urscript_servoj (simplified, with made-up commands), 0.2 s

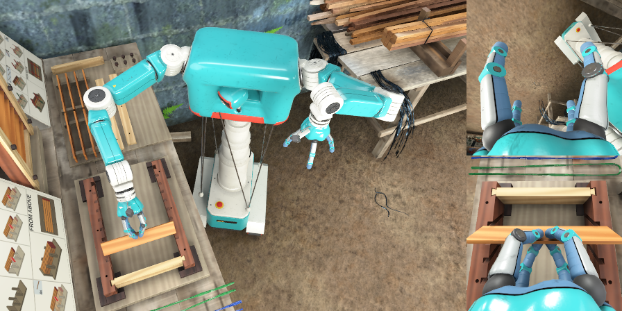R joints 70 60 -67 79 81 -42 144, 671 -281 106, 60 32 -74, -14 -86 -49, 8, tips 0 -11 122, 11 0 123, 0 11 123, -11 0 122. L joints 101 64 -56 99 -66 113 -25, 415 237 343, 0 0 -100, 0 -100 0, 126, tips 0 73 123, 73 0 123, 0 -73 123, -73 0 123. Torso joints 387. Base. Camera 1142 12 1253, -59 -1 -81, -10 99 6
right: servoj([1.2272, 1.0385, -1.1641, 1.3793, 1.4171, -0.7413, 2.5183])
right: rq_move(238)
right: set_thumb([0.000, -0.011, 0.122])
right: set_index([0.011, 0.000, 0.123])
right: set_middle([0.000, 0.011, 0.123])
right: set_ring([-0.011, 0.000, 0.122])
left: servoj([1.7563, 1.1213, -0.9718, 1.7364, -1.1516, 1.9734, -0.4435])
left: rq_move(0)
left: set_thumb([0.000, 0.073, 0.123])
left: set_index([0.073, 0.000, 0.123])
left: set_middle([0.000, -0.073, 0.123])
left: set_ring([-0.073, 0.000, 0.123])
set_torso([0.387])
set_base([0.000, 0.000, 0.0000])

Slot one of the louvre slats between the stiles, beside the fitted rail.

right: servoj([1.2096, 1.0357, -1.1544, 1.3745, 1.4294, -0.7154, 2.4999])
right: rq_move(255)
right: set_thumb([0.000, -0.003, 0.118])
right: set_index([-0.001, -0.002, 0.116])
right: set_middle([0.000, -0.002, 0.115])
right: set_ring([0.000, -0.002, 0.116])
